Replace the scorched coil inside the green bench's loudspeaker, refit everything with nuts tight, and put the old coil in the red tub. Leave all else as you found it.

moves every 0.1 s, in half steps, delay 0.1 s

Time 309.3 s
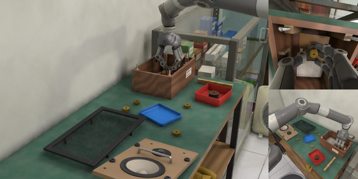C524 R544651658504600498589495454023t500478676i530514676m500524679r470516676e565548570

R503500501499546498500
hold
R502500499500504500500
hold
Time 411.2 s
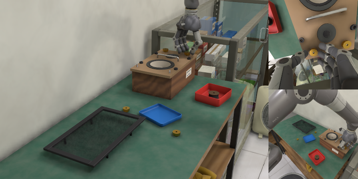C524 R567632666497600502425497566033t500471676i530526678m500527678r470527678e617507599

R501500502500398500500e536514524
R501500502500398500500
R501500502500400500500e534520525
R498500501500402500500
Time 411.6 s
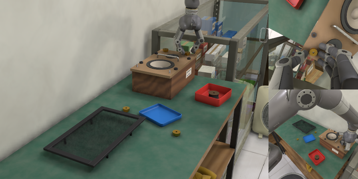C524 R567631666497600500400497493033t500471676i530526678m500527678r470527678e625510604

R499500503500402500500
R498504501500410500500
R500510500500434500500
R500512500500462500500
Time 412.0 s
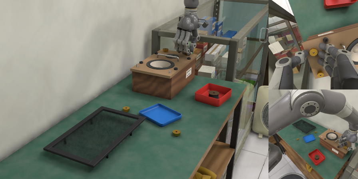C524 R567632667498600498430497428033t500471676i530526678m500527678r470527678e629514608

R499508498500484500500
R500502500
hold
hold
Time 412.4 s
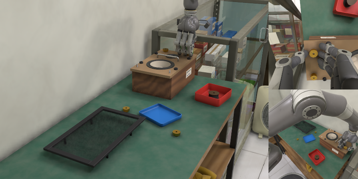C524 R567633667498600497444497417033t500471676i530526678m500527678r470527678e630516609

Rt500505500i500496500m500495500r500496500
hold
Rt500505500i500496500m500495500
R500500500t500505500i500496500m500501500r500496500
Rt500500499i500496501r500496501
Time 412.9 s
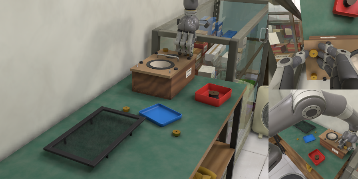C524 R567633667498600497444497417027t500475676i530523678m500525679r470524678e630516609

Rt500502499i500500501m500497499r500501500
Rt500510497i500497499m500492498r500497499
Rt500518494i500493497m500487497r500493497
R500500500500516500500t500522491i500491496m500486496r500491497
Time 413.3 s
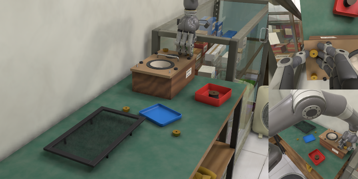C524 R567634667498600497444497417026t500476676i530520678m500525678r470522678e630516609

R501500497500556500500
R500498496500590500500i500495499m500483495r500495499
R497498495500602500500t500517494
R497498495500604500500t500515494i500499500r500499500e483484486
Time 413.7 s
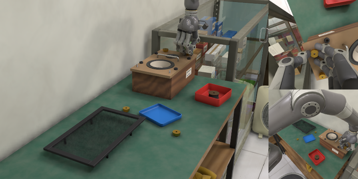C524 R567634667497600498417497444023t500480675i530512675m500526679r470513675e628514607

R495498496500602500500t500514495i500501500m500483495r500501500
R495500496500604500500t500512496i500502501m500486497r500502501
R495498498500604500500t500510497i500503501m500487497r500503501
R495500498500604500500t500510497m500486496
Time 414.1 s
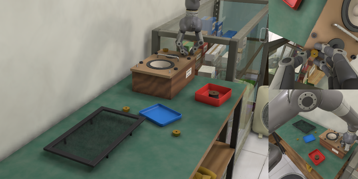C524 R568634666497600500402497518023t500480675i530511675m500526679r470512675e624510604

R495500498500604500500t500509497i500503501m500489497r500503501
R495500498502604499500t500508497i500503501m500490497r500503501
R496500500502602499500t500507498
R496500500500602500500
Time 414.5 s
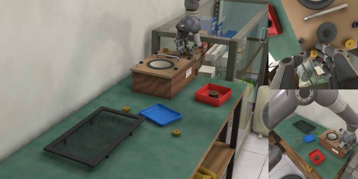C524 R567634666498600502443497582023t500479676i530515676m500525679r470515676e616508599

R496500502500604500500e468502483
R496500502502604499500
R496500502502604499500i500501500r500501500
R497500504500604500500
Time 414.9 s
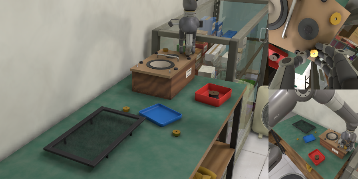C524 R567633666501600503517497598024t500478676i530516677m500525679r470516677e608508595

R497500504500602500500
R499500503502602499500
R499500503502602499500t500509497i500499500m500489497r500499500
R499500503500602500500e474512489
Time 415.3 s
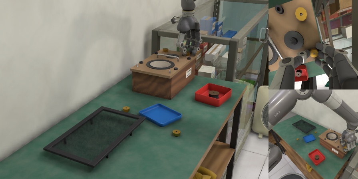C524 R566633666503600502582497557023t500478676i530516677m500525679r470517677e600510591

R502500504500602500500
R502500504502602499500
R501500502502602499500t500507497m500490497
R503500501500586500500i500501500m500491497r500501500
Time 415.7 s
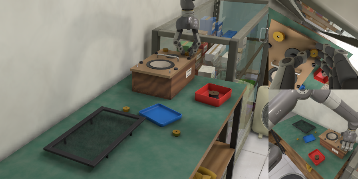C524 R566633666503600499599497484023t500479676i530516677m500525679r470516677e594513588

R503500501500548500500t500506498m500491498
Rt500507498m500490497
Rt500509497i500499500m500489497r500499500
Rt500510497m500488497
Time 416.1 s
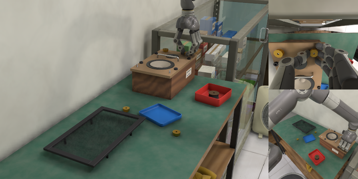C524 R566633667503600498584497446023t500478676i530516677m500525679r470517677e591515586

R503500501500514500500
R503500501500546500500t500509497m500489497
R503500501500558500500t500508497m500490497
R502500499500536500500t500507497i500501500m500491497r500501500
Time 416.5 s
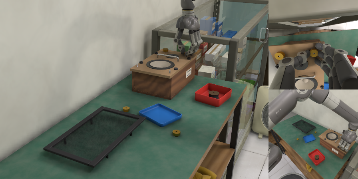C524 R566633667502600498575497434023t500478676i530515677m500525679r470516677e589515586

R502500499500512500500t500506498
hold
Rt500508497m500489496
R503500501499514498500t500510497i500499500m500488497r500499500
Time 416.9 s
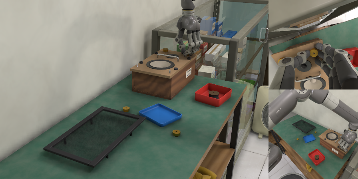C524 R566633667502600498564497423024t500478676i530516677m500525679r470517677e588516585

R503500501499546498500t500511496m500488496e495508498
R504500503500560500500i500498499m500487496
R508500502500538500500i500499500r500499500
Rt500509497m500489497
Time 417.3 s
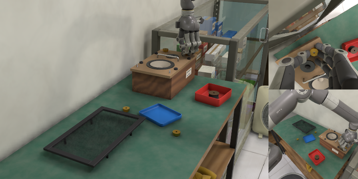C524 R565633666501600497542497409022t500479676i530515676m500524679r470516677e587517585

hold
Rt500508497i500501500r500501500
Rt500505498m500493498
Rt500501500i500500499m500499500r500501500
Rt500499500i500501500m500501500r500501500
Rt500498500i500502500m500503500r500502500
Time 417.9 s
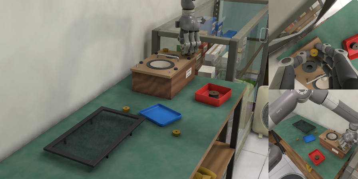C524 R566633667501600497537497407024t500477676i530515676m500525679r470516677e587518585

Rt500497500i500504501m500504500r500504500
Rt500494500i500509501m500506500r500508501
Ri500509501m500503499r500508501
Ri500508501m500499499
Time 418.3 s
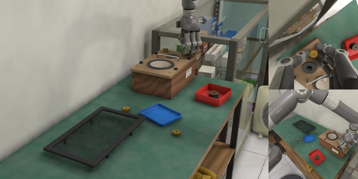C524 R567633667501600497536496407032t500474676i530519677m500529679r470520677e587518585

Rr500504501
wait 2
Rm500499500r500501500
hold
Ri500501501
hold
R499490498500498500500
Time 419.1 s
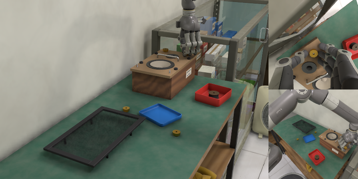C524 R566633667501600497537496407034t500470676i530527678m500528678r470527678e587518585

R499464498500494500500
R491442491500476500500
R475432470500444500500
R455438447500422500500
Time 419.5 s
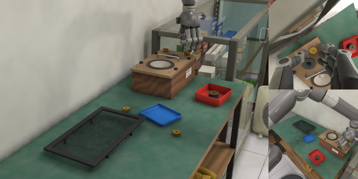C524 R566626666501600497544497410034t500470676i530528678m500528678r470527678e588514583

R441456429500416500500
R435478422499418498500
R431492419499422498500
R431498419500426500500
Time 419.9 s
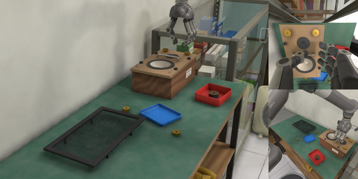C524 R554617652503600499588497452034t500470676i530528678m500528678r470527678e589503573

R433504418500430500500
R433508418500434500500e496486475
R432510421500436500500
R433510422498436501500
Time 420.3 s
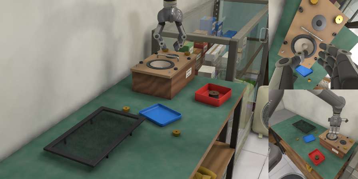C524 R539617634504600501600496505034t500470676i530528678m500528678r470527678e588499565

R433512418498436501500
R433514418500438500500
R433514418500438500500
R432514421500436500500
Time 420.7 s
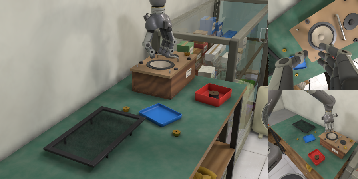C524 R524620616503600502586496552034t500470676i530528678m500528678r470527678e585498560

R433518422500434500500
R435522421498432501500
R438530422498428501500
R437536425500426500500
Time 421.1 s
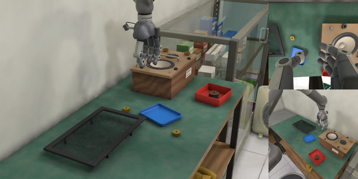C524 R509624599502600503549496587034t500470676i530528678m500528678r470527678e581502556

R440548428500422500500
R444558435498420501500
R453572443498418501500e471550513
R463580456499420503500e474554519
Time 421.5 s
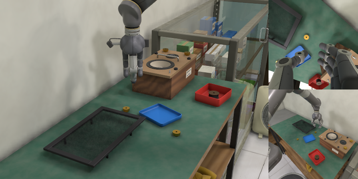C524 R496634583501600503492497600034t500470676i530528678m500528678r470527678e573510554

R475582470499430503500e476554520
R486572483501444502500e481548519
R494554494501460502500e489534517
R499534498498476501500e495522512
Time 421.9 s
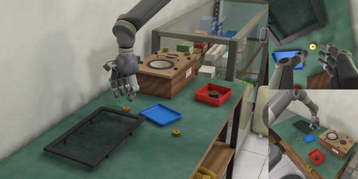C524 R490651575499600503442497581034t500470676i530528678m500528678r470527678e568522558

R500516500
hold
R501498502501500502500
hold
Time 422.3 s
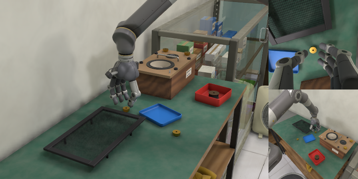C524 R490656575498600502433497574034t500470676i530528678m500528678r470527678e567525560

hold
hold
hold
R502522504
R502542504500498500500
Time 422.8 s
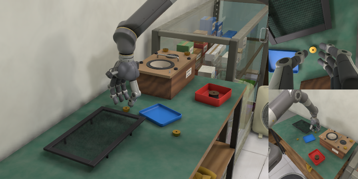C524 R490656575497600503433496574034t500470676i530528678m500528678r470527678e567525560

R501544502
R501528502
R502512499500500500500
R500504500
